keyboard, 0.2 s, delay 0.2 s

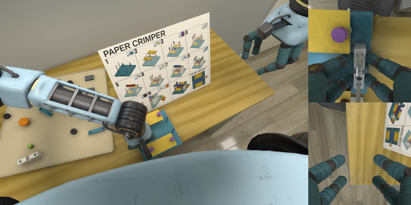R 273 297 275, 0 100 0, -45 0 89, 40, tips 19 -28 131, 19 28 131, -19 28 131, -19 -28 132. L -52 558 129, 1 100 1, -89 1 -45, 12, tips 18 14 131, 19 -14 131, -19 -15 131, -19 13 131. Base. Head -13 63. Camera 602, 0 89 45, 100 0 0

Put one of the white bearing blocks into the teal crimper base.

R> x1 L> z7 index 0 -1 0 ring 0 3 0
